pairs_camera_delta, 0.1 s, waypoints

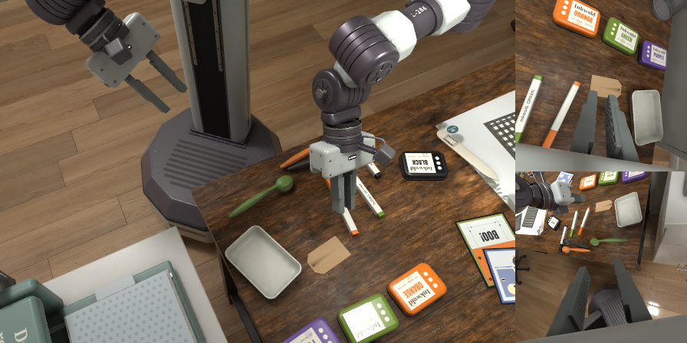R -137 -118 719, 62 59 51, -60 78 -18, 34. L 156 73 782, 10 91 39, -85 28 -44, 13. Camera 1553, 0 -53 -85

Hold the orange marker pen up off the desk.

R: position x=+1 y=+0 z=+1 | L: position x=+21 y=+19 z=+28 rotation rx=+1.6 ry=+8.4 rz=+1.2 grip=+15
